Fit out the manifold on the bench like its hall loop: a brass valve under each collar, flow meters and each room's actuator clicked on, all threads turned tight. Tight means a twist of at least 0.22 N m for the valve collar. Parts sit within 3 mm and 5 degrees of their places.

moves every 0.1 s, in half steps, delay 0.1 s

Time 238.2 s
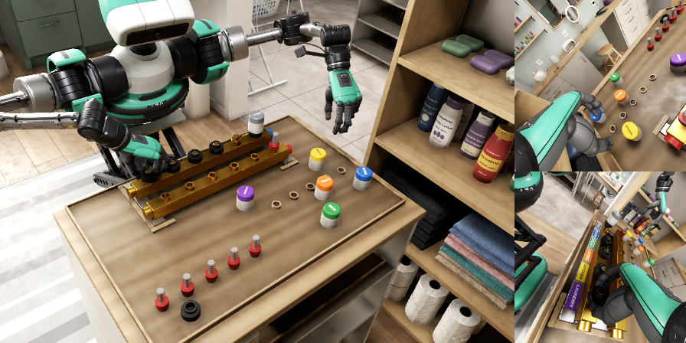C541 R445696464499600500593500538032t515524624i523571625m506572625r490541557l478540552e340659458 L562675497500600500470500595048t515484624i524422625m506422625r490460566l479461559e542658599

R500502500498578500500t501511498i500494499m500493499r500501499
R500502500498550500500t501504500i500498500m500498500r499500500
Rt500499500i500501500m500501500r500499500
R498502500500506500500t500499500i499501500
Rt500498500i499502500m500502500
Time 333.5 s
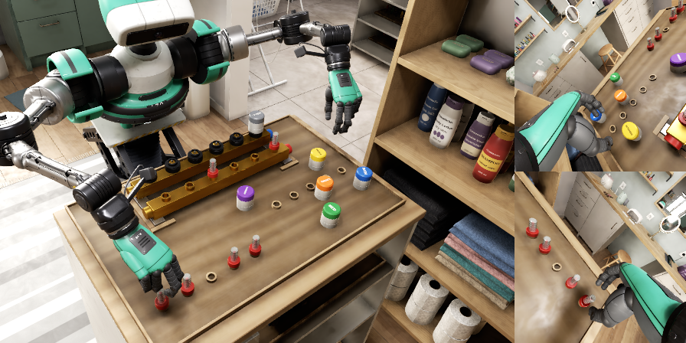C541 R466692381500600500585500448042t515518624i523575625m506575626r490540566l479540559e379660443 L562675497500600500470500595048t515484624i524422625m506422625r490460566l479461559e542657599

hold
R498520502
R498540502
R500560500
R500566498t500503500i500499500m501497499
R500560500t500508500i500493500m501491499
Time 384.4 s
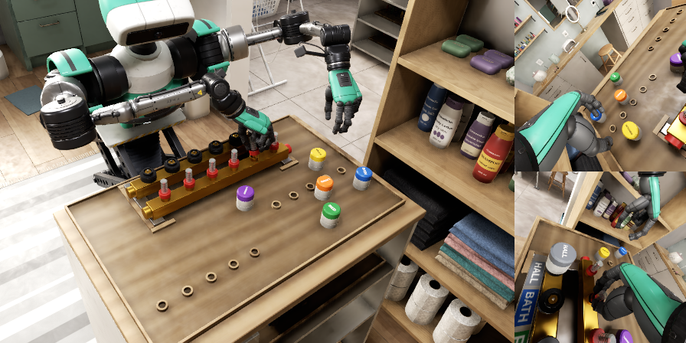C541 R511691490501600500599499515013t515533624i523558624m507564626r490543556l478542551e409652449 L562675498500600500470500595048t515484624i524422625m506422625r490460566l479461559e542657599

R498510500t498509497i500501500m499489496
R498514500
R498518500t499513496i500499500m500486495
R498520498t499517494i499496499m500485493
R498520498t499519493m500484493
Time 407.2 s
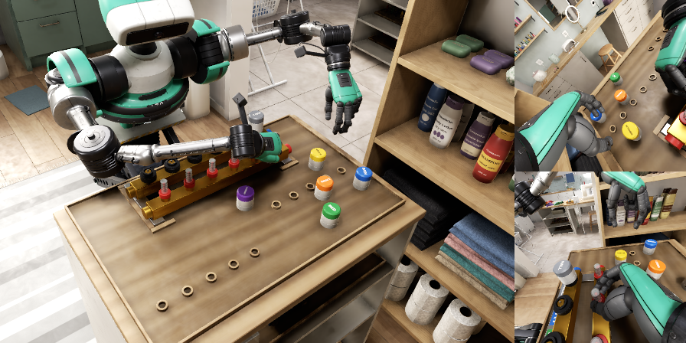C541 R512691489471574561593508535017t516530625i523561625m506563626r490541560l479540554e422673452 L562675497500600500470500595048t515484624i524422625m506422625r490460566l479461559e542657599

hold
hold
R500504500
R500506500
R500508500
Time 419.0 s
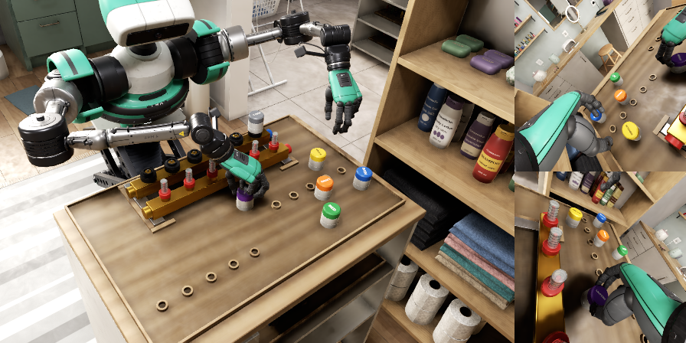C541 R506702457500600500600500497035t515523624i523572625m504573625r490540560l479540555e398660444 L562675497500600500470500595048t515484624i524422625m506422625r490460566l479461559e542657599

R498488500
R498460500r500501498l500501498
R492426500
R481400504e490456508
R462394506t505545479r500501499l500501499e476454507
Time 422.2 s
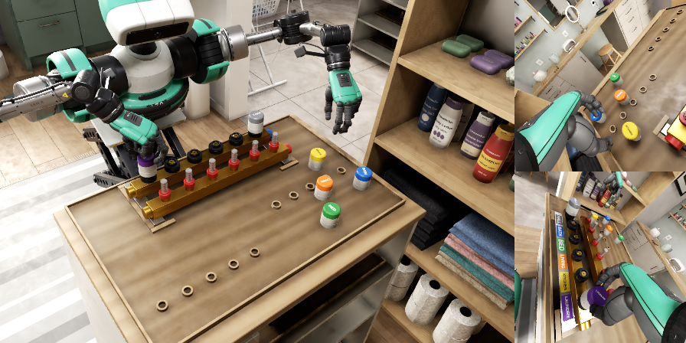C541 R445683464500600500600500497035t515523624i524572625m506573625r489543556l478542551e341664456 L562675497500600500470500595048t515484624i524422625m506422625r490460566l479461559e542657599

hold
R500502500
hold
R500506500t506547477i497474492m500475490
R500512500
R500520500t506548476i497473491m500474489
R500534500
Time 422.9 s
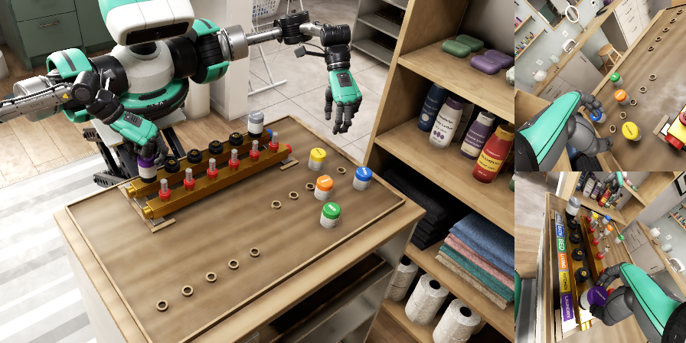C541 R445684464500600500600500497035t515523624i524572625m506573625r489543556l478542551e341664457 L562675497500600500470500595048t515484624i524422625m506422625r490460566l479461559e542657599

R500540500
R500538502
hold
hold
hold
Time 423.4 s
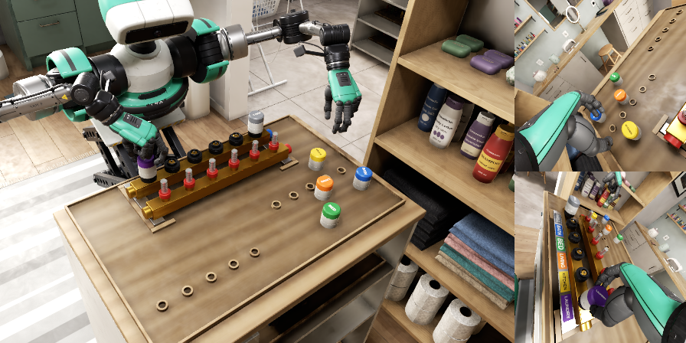C541 R445685464501600499600499496035t515522624i525571625m508573624r489543556l478542551e340665457 L562675498500600500470500595048t515484624i524422625m506422625r490460566l479461559e542657599

R500520502
R500506502
R500500502
R498498502
hold
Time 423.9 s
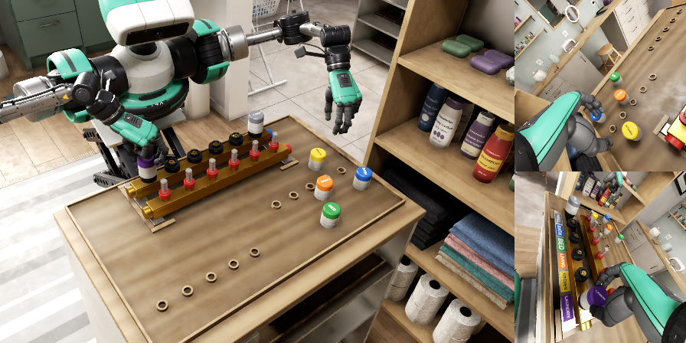C541 R445684464500600500600500497035t515522624i525571625m508573625r489543556l478542551e341665456 L563676497500600500470500595048t515484624i524422625m506422625r490460566l479461559e542657599

R500498502
hold
hold
Rt506548477i496475492m498475490
Rt503527492i498487497m499487496 L496506489t500506500i500495500m500494500
R498500502t501500500i500499500m500499500 L493514466i500494500m500493500
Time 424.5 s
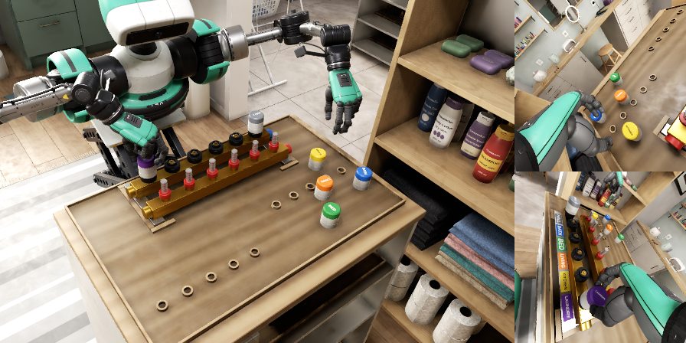C541 R445684464500600500600500497035t515522624i525571625m508573625r489543556l478542551e341665456 L562675497500600500470500595048t515484624i524422625m506422625r490460566l479461559e542657599

Rt500499500i500501500m500501500 L489524438
Rt500499500i500501500m501501500 L486536415m500498500
R500488502t500499500i500501500m501501500 L483544406
R498466500500502500500t500498500i500502500m500502500 L483550410
R497452477500508500500t500491499i499508499m499508499r500500503l501498502e511478496 L487550426
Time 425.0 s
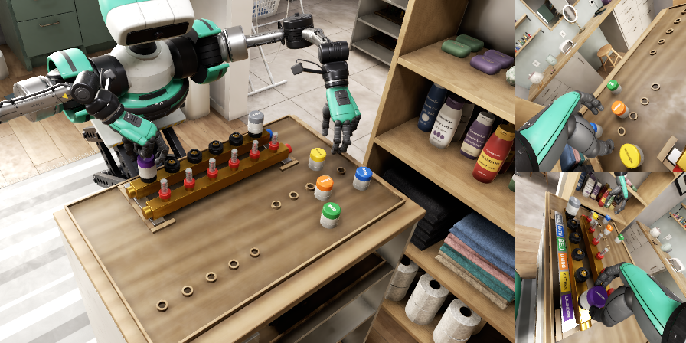C541 R445683464500600500600500497041t515519624i525574626m508576626r489543556l478542551e341664456 L559681482499600501470499595059t515490624i524416625m506416625r490460566l479461559e543655587

R493454439502516500500t500491500i499509500m499509500r500499504l500499503e508480500 L490548443
R490468406500522500500t500494500i499505500m499505500r500498507l501498505 L494542464
R487488391500526500500t500499500m499500500l500499504 L496540481
R488496387500528500500m499497500r500501503 L500522492
R488500387500528500500r500500502l500500502
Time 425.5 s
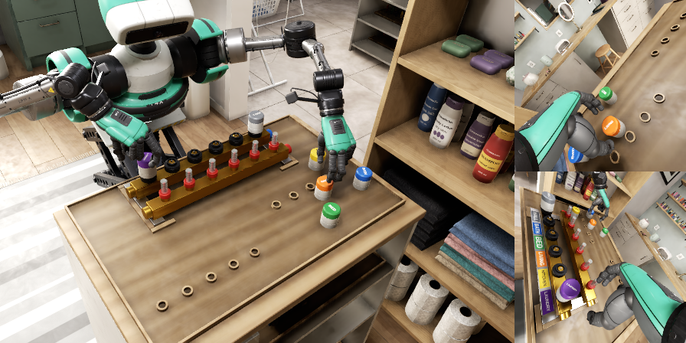C541 R443674448500600500599500483057t514511624i524582625m507584625r490541563l478540556e342662456 L557692469500600500470499595060t515490624i524416625m506416625r490460566l479461559e544656576

R488502387498526500500r500500502
R488506387498526502500l501500502 L500502502
R487510391500526502500
R489510397500526500500r500499501 L500504500
R491512410498522500500e517492489
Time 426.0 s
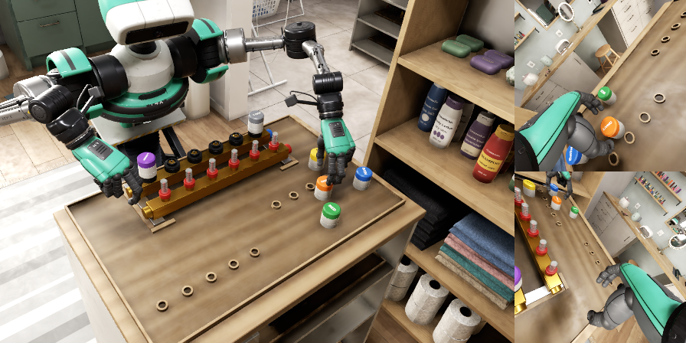C541 R440674420500600501592501461055t514512624i524581625m506581625r490541565l478540559e345663454 L557693468500600500470500595060t515490624i524416625m506416625r490460566l479461559e544656576

R492510425498518500500l500499501e517492489
R494506443498512500500e514492491
R496506462498508500500e514498493
R498502479498506500500e507494497 Le500490502
R498502491
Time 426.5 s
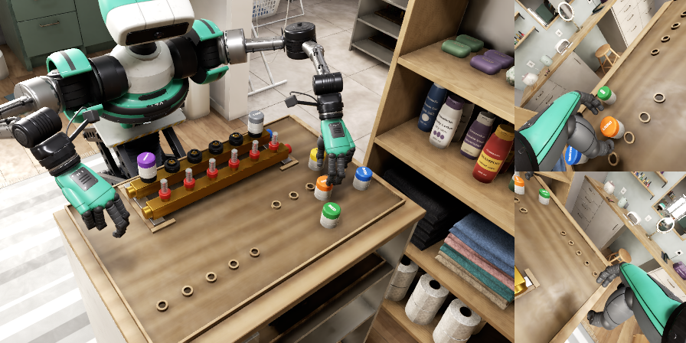C541 R438675402500600501586500449055t514512624i524581625m506581625r490540566l478539560e349662452 L557694468500600500470500595060t515490624i524416625m506416625r490460566l479461559e544657576

hold
hold
hold
L502522498
L503538497t500496500i500503500m500503500
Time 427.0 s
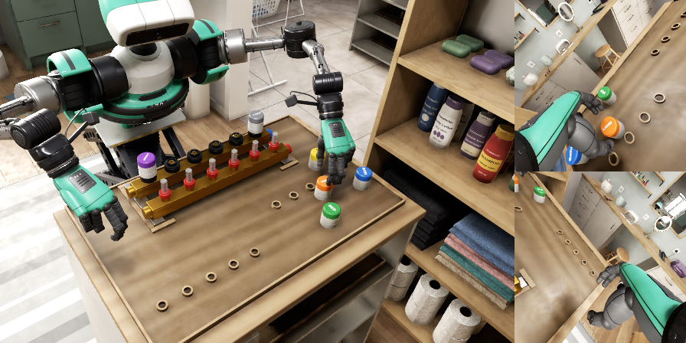C541 R437675401500600500585500447055t514512624i524581625m506581625r490540566l478539560e349662452 L557693468500600500470500595060t515490624i524416625m506416625r490460566l479461559e544656576

L502548498t500491500i500508500m500508500
L502540500t500487500i500512500m500512500
L500526500t500489500i500512500m500512500
Lt500490500m500510500
Lt500490498i499504499m500504498r500500499l500500499
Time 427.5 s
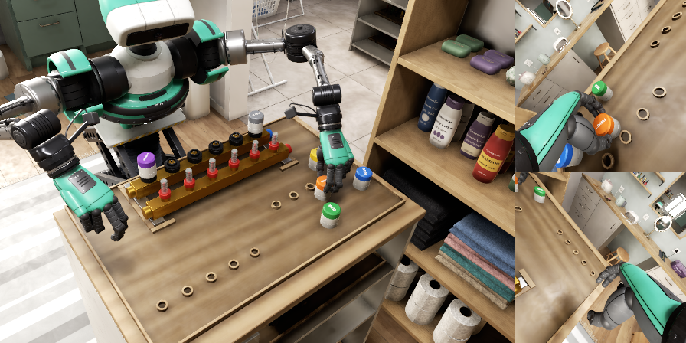C541 R438675401500600500585500447055t514512624i524581625m506581625r490540566l478539560e349662452 L557702468500600500470500595039t515480624i524427626m506426626r490460566l479461559e544659576

Lt503471491i498512497m500511495r500500497l500500498
Lt505456481i497520493m499519491l500500497
Lt505457481i497522493m499521491r500500497
Lt505455479i497526491m499525490r500500497l501499498
Ll501499498
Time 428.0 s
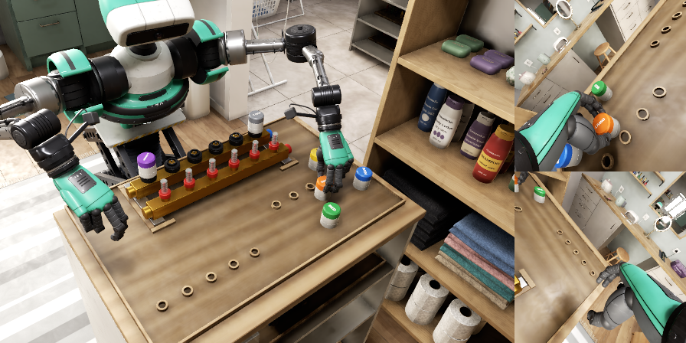C541 R437675401500600500585500447055t514512624i524581625m506581625r490540566l478539560e349662452 L557702468500600500470500595035t516477624i523427625m506427625r491460563l479461557e544659576

Lr500500497l501499498
Ll500500498
Lr499500497l500500498
L498488502
L496462501r500499498l500499498
L481434504500502500500e496468501
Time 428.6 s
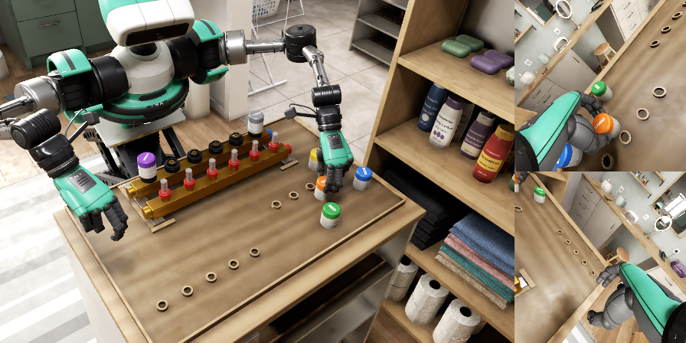C541 R437675401500600500585500447055t514512624i524581625m506581625r490540566l478539560e349662452 L557702468500600500470499595035t516477624i524427625m505427625r490460558l479460553e544659576

L458416507500504500500
L432414512500506500500t504455479r499499499l500499499
L413424514500506500500
L404440518500506500500
L398450519500506500500i497526492r500498499
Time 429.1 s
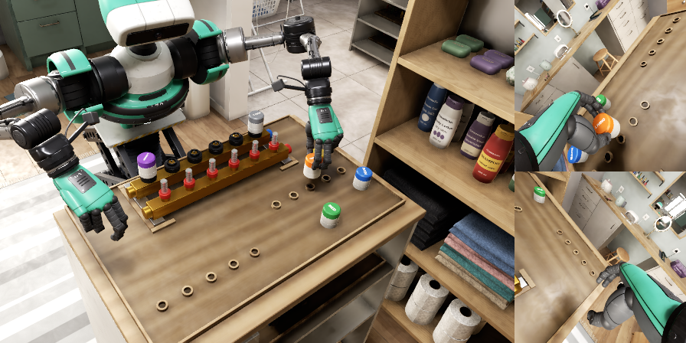C541 R437675401500600500585500447055t514512624i524581625m506581625r490540566l478539560e349662452 L546683470500600500473500596035t515477624i524427625m505427625r490458556l478458551e543652577

L394458518500506500500e489468502
L390464517500506500500e487464495
L388470519502506500500e487466493
L385478520502506500500e486468489
L387482521502506500500e485466486
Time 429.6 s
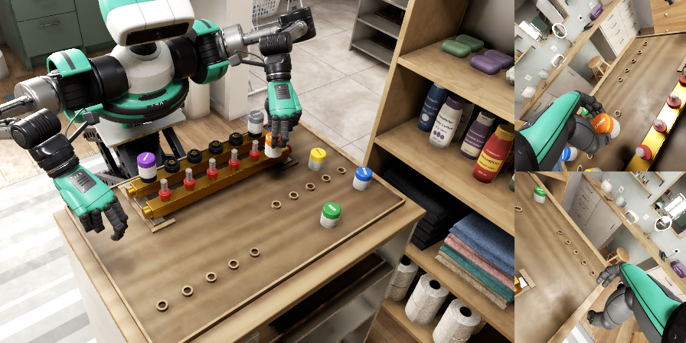C541 R437675401500600500585500447055t514512624i524581625m506581625r490540566l478539560e349661452 L519672475500600500478500597035t515477624i524427625m505427625r490457556l478458551e540645578

L385488520500506502500e483466482
L385494520500506502500
L385502520500506500500
L389514519502506500500
L398524517502506500500e477470466
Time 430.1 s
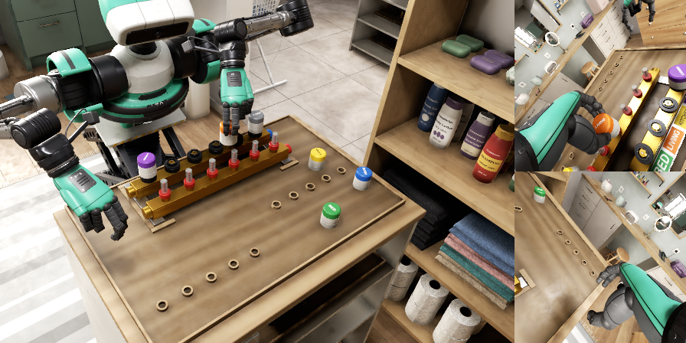C541 R437675401500600500585500447055t514512624i524581625m506581625r490540566l478539560e349661452 L490669481500600500483500598035t515477624i524427625m505427625r490457556l478458551e536637573

L415534514e480476471
L438542511500504502500e486486479
L464542506
L485536503
L496524501500502500500
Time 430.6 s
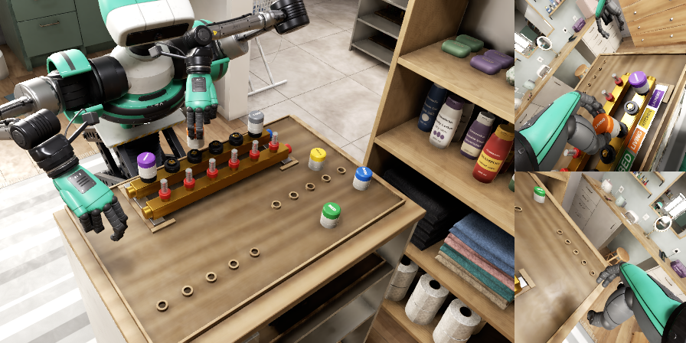C541 R437675401500600500585500447055t514512624i524581625m506581625r490540566l478539560e349662452 L471677484500600500486500599035t515477624i524427625m505427625r490457556l478458551e532633566

L500512500
hold
hold
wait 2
L500506500
L498510498
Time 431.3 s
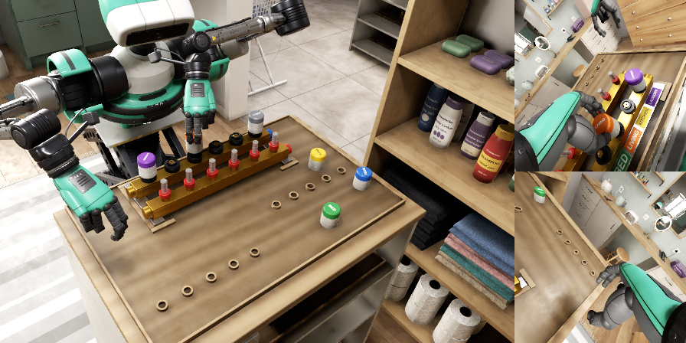C541 R437675401500600500585500447055t514512624i524581625m506581625r490540566l478539560e349662452 L471680484500600500487500599035t515477624i524427625m505427625r490457556l478458551e533634566

L498514498
L500514500
L500514502
L500514500t503455479m500524491
L500510500
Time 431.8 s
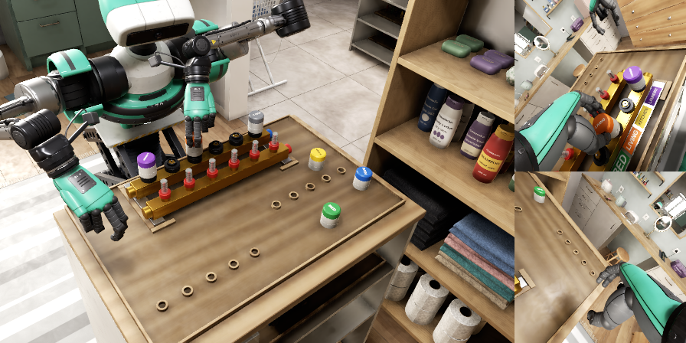C541 R437675401500600500585500447055t514512624i524581625m506581625r490540566l478539560e349662452 L471683484500600500487500599035t515477624i524427625m505427625r490457556l478458551e533635565

hold
hold
L500508500t506455479i497527491m500526490
L500516500
L500526502
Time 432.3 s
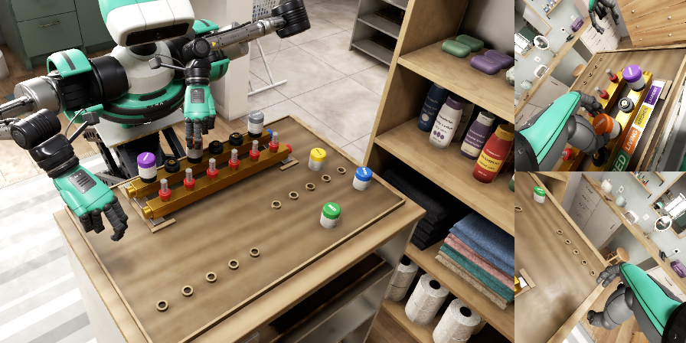C541 R437675401500600500585500447055t514512624i524581625m506581625r490540566l478539560e349662452 L471684484500600500487500599035t513477624i523428625m505427625r490457556l478458551e533635565

L500538502
L500540502t507455479i498525492m500525490
hold
R503506497 L502536500t508452477i497526491m501526489
hold
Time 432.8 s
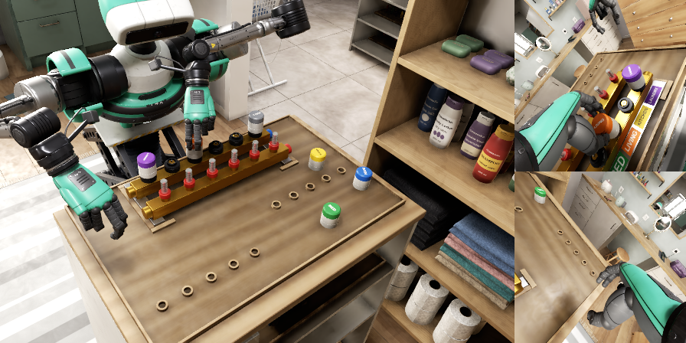C541 R437675402500600500585500448055t514512624i524581625m506581625r490540566l478539560e349661452 L471685484500600498487502599034t513477624i524429625m505427625r490457556l478458551e534636564

hold
L500520502e498494502
L500506502
L498500502
L498496502
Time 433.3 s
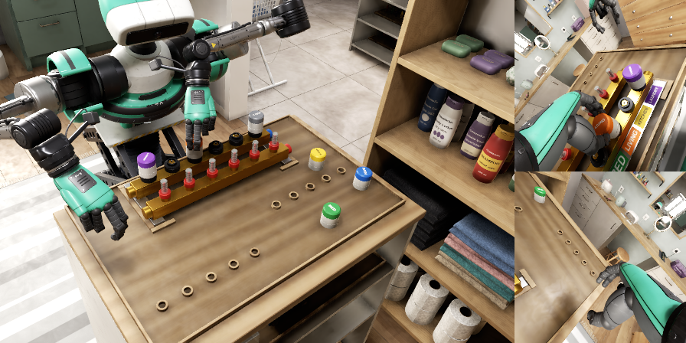C541 R437676401500600500585500447055t514512624i524581625m506581625r490540566l478539560e349661452 L471685484500600500487500599035t514478624i524429625m507427625r490457556l478458551e533635565

hold
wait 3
Lt507453478i497525492m498525490
Lt503474492i498513497m499513496
L498500502t499500500i499500500m500501500
Lt500501500i499499500m501499500
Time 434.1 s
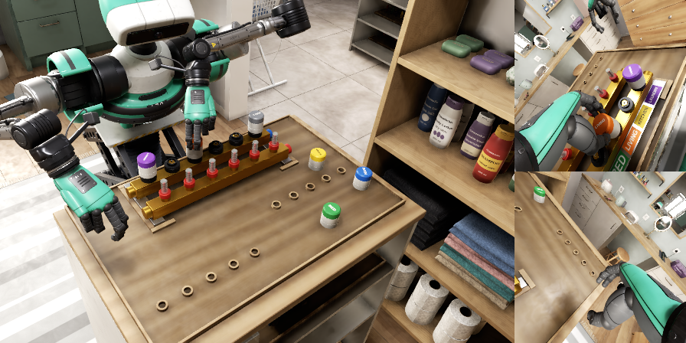C541 R438675401500600500585500447055t514512624i524581625m506581625r490540566l478539560e349661452 L471684484500600500487500599035t514478624i525428625m507427625r490457556l478458551e533635564

Lt500501500i500499500m501499500
L502486502
L508462502t500501500i500499500m500499500
L534454501t501509499i500493499m500494499r500502502l500501502
L574464500t501512500i499487500m499488500r500501504
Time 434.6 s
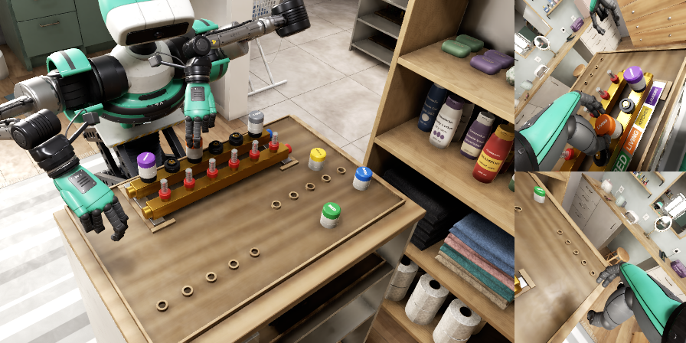C541 R438676401500600500585500447055t514512624i524581625m506581625r490540566l478539560e349661452 L471681484500600500487500599040t513480624i524426625m508425626r490457556l478458551e533635565

L607484499i500489500m499490500r500502507l501502505e527532557
L619498499t501504500i500496500m499496500l500501503e526538561
L621506500t501500500i500501500m500501500r500500504e523540556
L619508499m500502500r500500502l501502503e518538549
L619508497r500500502
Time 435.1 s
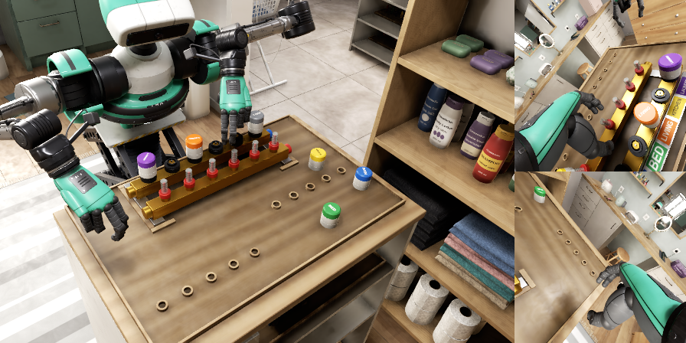C541 R438676401500600501585500448055t514512624i524581625m506581625r490540566l478539560e349662452 L496676483500600500487500599062t515491624i524415625m507414625r490459563l478460556e539643578

L617512499r500500502l501501503
L617514497r500500502
L617516497r500501501
L619518499e505520515
L619518499e504516511
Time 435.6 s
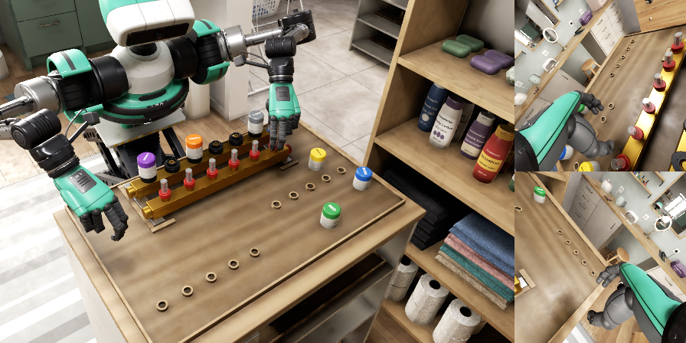C541 R438675401500600500585500447055t514512624i524581625m506581625r490540566l478539560e349662452 L525678482500600501487499599060t515491624i524416625m507416625r490459566l479462559e543652586

L617518499498498500500e503512505
L615520498e504512493
L617522499e503506488
L615526496
L613526496
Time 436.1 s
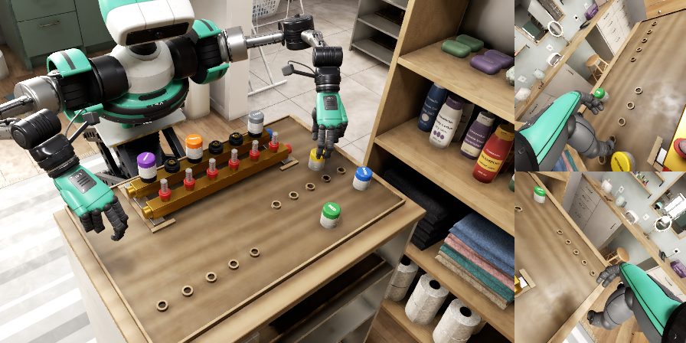C541 R437676401500600500585500447055t514512624i524581625m506581625r490540566l478539560e349662452 L555683481499600500486500599060t515491624i524416625m507416625r490460566l479461559e544656587

L607528499
L594530500
L578530499
L555530500
L533526499
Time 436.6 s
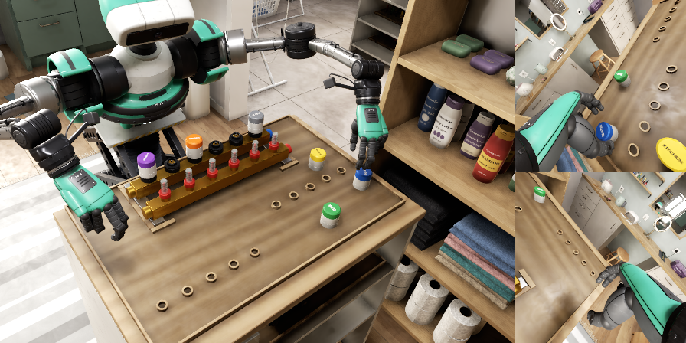C541 R438676401500600500585500447055t514512624i524581625m506581625r490540566l478539560e349662452 L580690480499600500486500599060t515491624i524416625m507416625r490460566l479461559e544659579

L516520499
hold
hold
L500502502
hold
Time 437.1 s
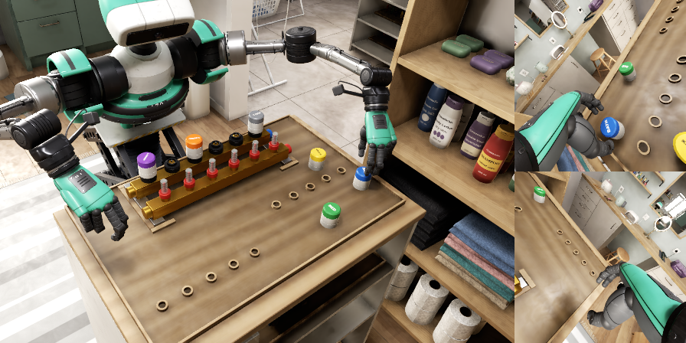C541 R438676401500600500585500447055t514512624i524581625m506581625r490540566l478539560e349661452 L585693480499600500486500599060t515491624i524416625m507416625r490460566l479461559e545660577

hold
hold
L500520498
L502536498t500496500i500503500m500503500
L504546499t500491500i500509500m500509500
L502538500t500487500i500512500m500512500
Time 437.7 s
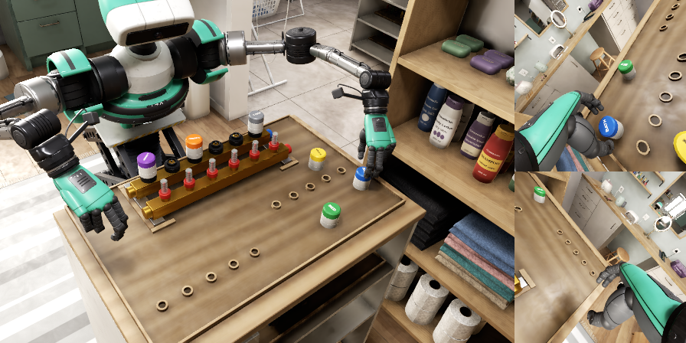C541 R437676401500600500585500447055t514512624i524581625m506581625r490540566l478539560e349661452 L585697480500600500486500599059t515490624i524416625m507416625r490460566l479461559e545662577

L500526500t500489500i500512500m500512500e500496502
Lt500490500m500507500e497492503
Lt500495499i499503499m500504498
Lt502475493i498511497m499512495r500499498l500499498
Lt504459484i497520494m499520492r500500497
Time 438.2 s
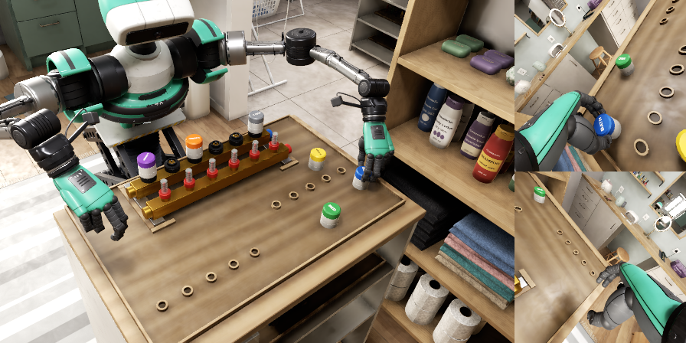C541 R437675401500600500585500447055t514512624i524581625m506581625r490540566l478539560e349661452 L585702479500600500486500599039t515481625i524428626m507427626r490460566l479461559e545662577

Lt505455481i498523493m499522491r500500497l501500497
Lt505455480i497526492m499525490r500500497l501499498
Lr500500497l501499498
Lr500500497l500500498
Lr500500497l500500498
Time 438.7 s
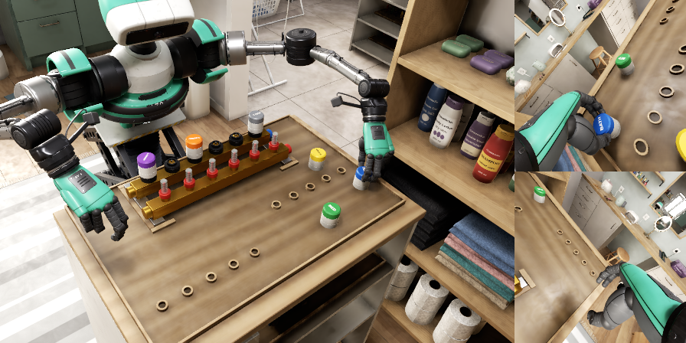C541 R438676401500600500585500447055t514512624i524581625m506581625r490540566l478539560e349661452 L586702479500600500486500599035t515478624i523428625m505428625r490460562l479460555e545663577

hold
L495490503t506455479r500499497l500499498
L487464503500502500500
L465440509500506498500
L435428517500508498500t505455479r499499499l500499499
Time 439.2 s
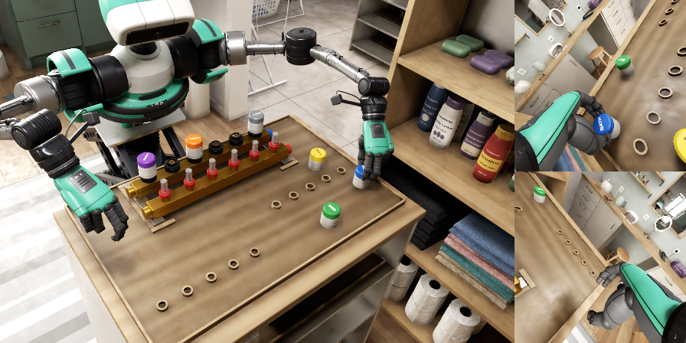C541 R438676401500600500585500447055t514512624i524581625m506581625r490540566l478539560e349661452 L585699480499600500487500599035t515478624i523428625m505428625r490459558l479459552e545662578

L412430526500510500500
L402436528500512502500
Re503498497 L399444529500512502500r500499499e493480543
L396446529500512500500
L394450528500512500500
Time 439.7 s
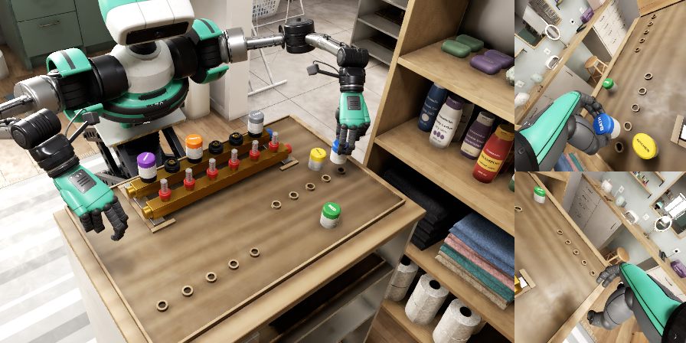C541 R438675401500600500585500447055t514512624i524581625m506581625r490540566l478539560e349661452 L565682486500600500495500600035t515478624i523428625m505428625r490458557l478458551e544658588

L392454528500512502500
L389458529502512502500
L389460531502512502500
L387466531502512500500e493484515
L385472530500512502500t504455479e491480512
